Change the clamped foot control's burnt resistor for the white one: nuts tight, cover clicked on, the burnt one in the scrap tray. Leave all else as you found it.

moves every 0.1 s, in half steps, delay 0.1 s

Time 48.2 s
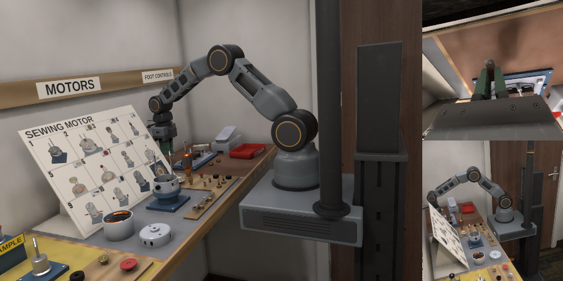C513 R444585561500600500542500591011e510498519

R492540499
R500524500
R502514501500500500514
hold
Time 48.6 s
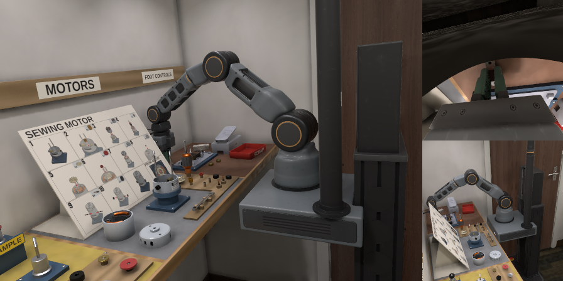C513 R442592561500600500542500591011e506502520

hold
R500500500
hold
hold
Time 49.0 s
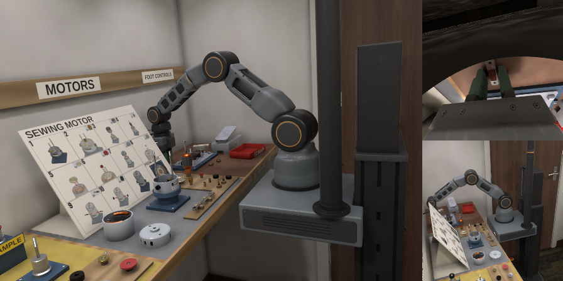C513 R442593561500600500542500591025e506503521

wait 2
R500486500
R504468501500500500540
R518444502500500500540
R539434503500500500540
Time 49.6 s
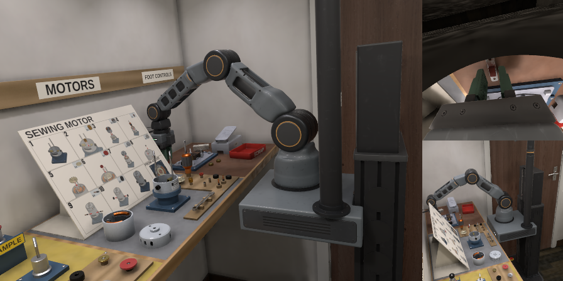C513 R443589561500600500542500591025e507501520

R562444505500500500540
R580468507500500500540
R593490507500500500540
R597504506500500500540
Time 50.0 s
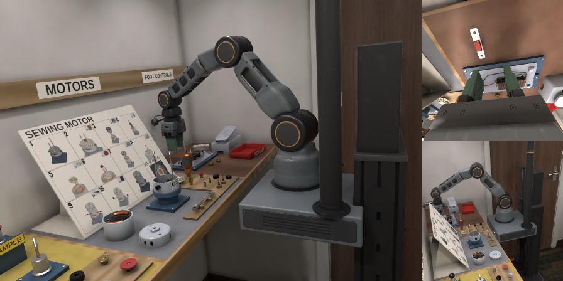C513 R457579563499600500542500591047e517492517

R585512506501500498532
R564516505
R535526504
R515534501
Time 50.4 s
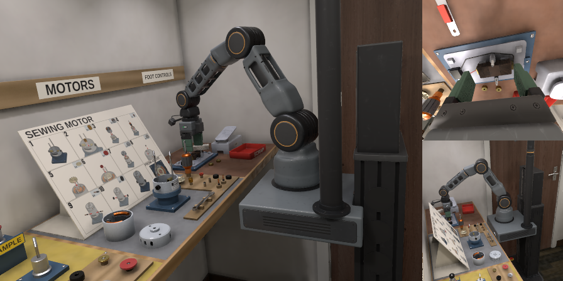C513 R473581564500600500542500591081e526486515

R502530501
R500516500
hold
R500502500
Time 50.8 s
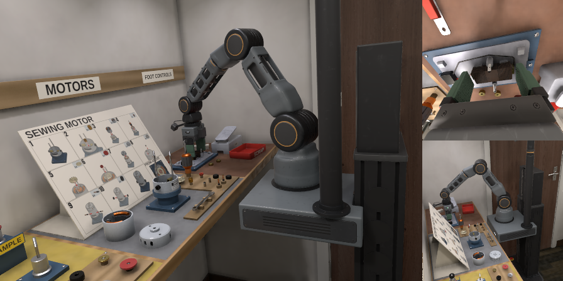C513 R474586564500600500542500591083e525487516

R500500500500500500485
hold
hold
hold
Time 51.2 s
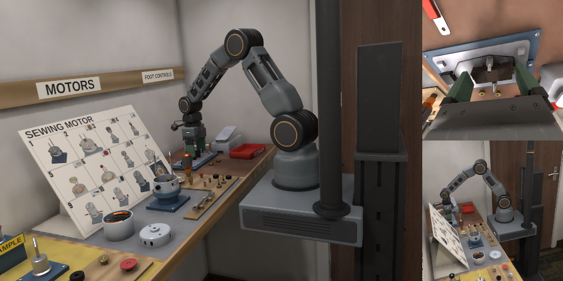C513 R474586564500600500542500591079e525487516

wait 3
R498500499500500500496
hold
R500500500
hold
hold
R500494500
R500486500
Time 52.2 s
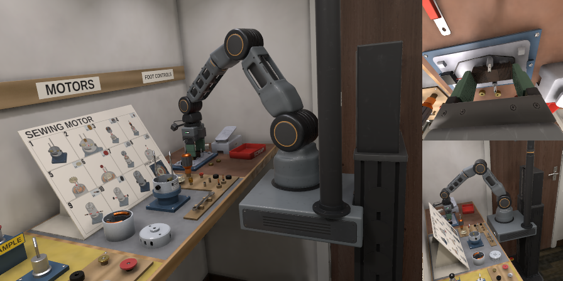C513 R474586564500600500542500591071e525487516

R500474500
R500466500
R502456501
R504450499
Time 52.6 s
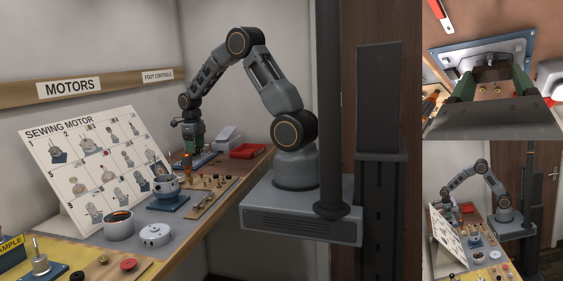C513 R474582564500600500542500591071e527486515

R521460501500502500500
R541476504500506500500
R569492507500510500500
R592500511500510500500
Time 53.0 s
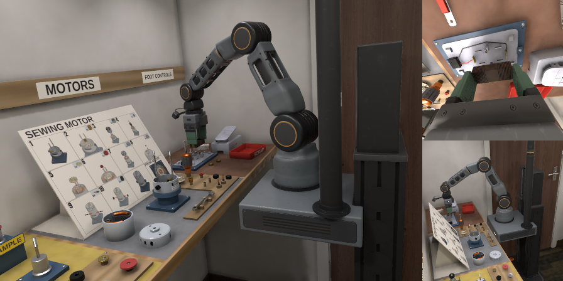C513 R478574564500600500544500590071e532483512

R602502510500512500500
R602502510498512499500
R602504510500512500500
R604506511501512498500
